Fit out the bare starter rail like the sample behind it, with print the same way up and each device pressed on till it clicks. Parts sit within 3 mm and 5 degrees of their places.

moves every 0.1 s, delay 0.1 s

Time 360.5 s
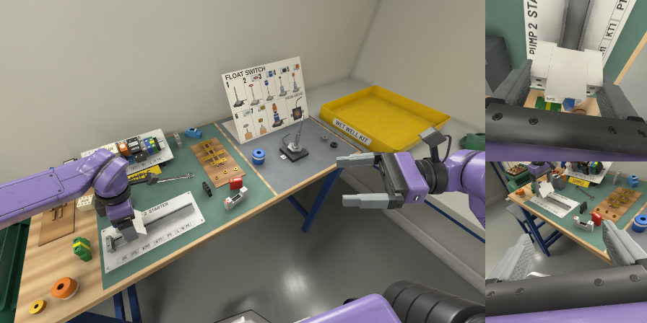C546 R553584314408533519520497598094e624599229 L418632311481598489551500414084e378559252

L482501489486500524500
L487512492491500515500
L492513495
L496507497
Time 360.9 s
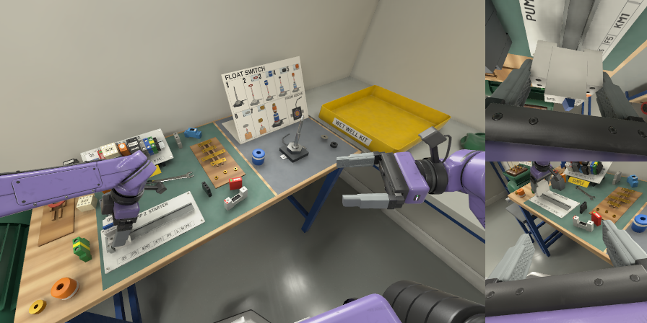C546 R553584314408533519520497598094e623599229 L411632307452583472551501414084e388552262

hold
L501500499
hold
hold
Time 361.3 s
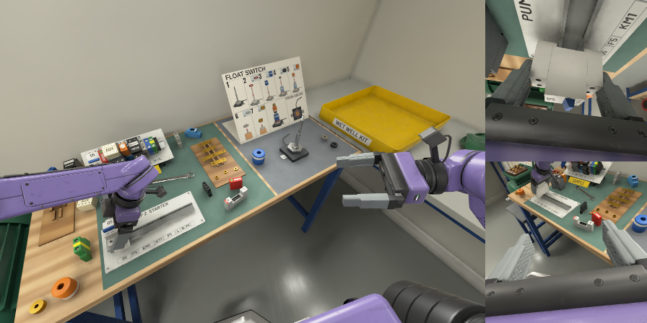C546 R553584314408533519520497598094e624599229 L410634306451582471551500414084e389553263

hold
L496501497499500501500
L493503495
L493505495
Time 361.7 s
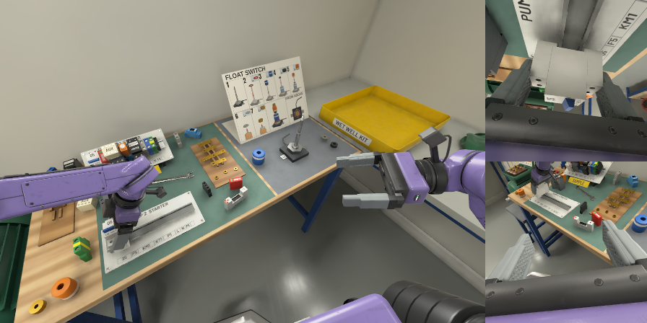C546 R553584314408533519520497598094e623599229 L410634305451582471551500414084e389553263

L496507497
L499509498
L499510499
L499507499
